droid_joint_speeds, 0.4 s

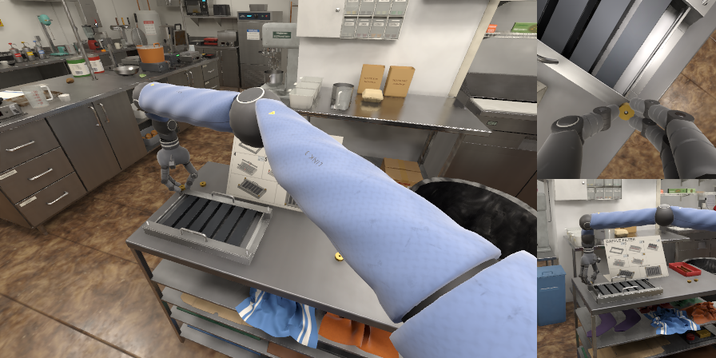R joints 96 -14 -106 37 -84 18 48, 937 214 63, 0 0 -100, -6 100 0, 14, tips 0 -22 176, 15 14 177, -15 14 177. Torso joints 650. Head -9 35. Camera 145 -15 632, 80 -12 -58, -15 -99 0

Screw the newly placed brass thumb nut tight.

[0.00, 0.00, 0.02, -0.02, -0.02, -0.01, 1.79, 1.00, 0.000, 0.000, 0.000, 0.000, 0.000, 0.000, 0.000, 0.003, 0.001, -0.008, 0.00, 0.00]
